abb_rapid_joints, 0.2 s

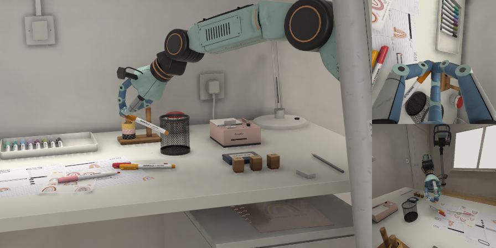R joints -33 35 58 4 27 41, 681 453 137, 56 50 -65, 82 -38 42, 0, tips 0 -10 145, 3 1 141, -6 8 145. Torso joints 27. Camera -855 698 423, 95 -25 -21, -26 -97 -2
MoveAbsJ [-33.4,35.1,58.0,3.9,26.9,40.8], vmax, fine, tool0;
g_MoveTo 0.0;
Set_thumb [0.0,-10.2,144.5];
Set_index [3.5,0.9,140.7];
Set_middle [-6.0,7.6,145.0];
Set_torso [26.6];

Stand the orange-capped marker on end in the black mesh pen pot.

MoveAbsJ [-33.0,31.2,64.5,-1.3,16.5,49.5], vmax, fine, tool0;
Set_thumb [0.0,-2.2,140.6];
Set_index [-0.5,-1.1,138.7];
Set_middle [4.0,-2.4,137.0];
